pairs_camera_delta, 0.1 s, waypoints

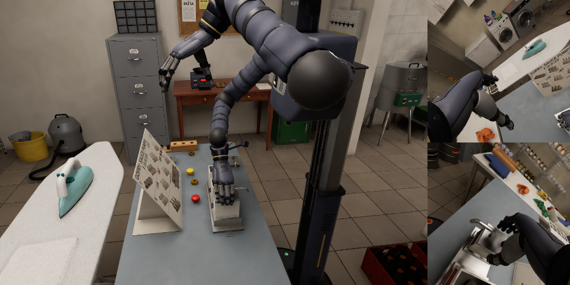R 54 201 1071, 4 89 46, 15 45 -88, 69, tips 15 5 125, 21 89 126, 4 89 126, -12 89 122, -28 91 108. L -65 -149 717, 2 89 46, 99 -7 9, 96, tips 15 12 123, 21 -106 124, 4 -106 125, -13 -107 122, -28 -104 102. Base. Camera 807, -2 -89 -46

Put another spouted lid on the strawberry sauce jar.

R: position x=+0 y=-6 z=-3 grip=+3 thumb thumb_x=+0 thumb_y=-2 thumb_z=+0 index index_x=+0 index_y=+2 index_z=+0 middle middle_x=+0 middle_y=+2 middle_z=+0 ring ring_x=+0 ring_y=+2 ring_z=+0 little little_x=+0 little_y=+2 little_z=-1 | L: position x=+1 y=-1 z=+0 | base forward=+0 left=+0 turn_left=+0.0
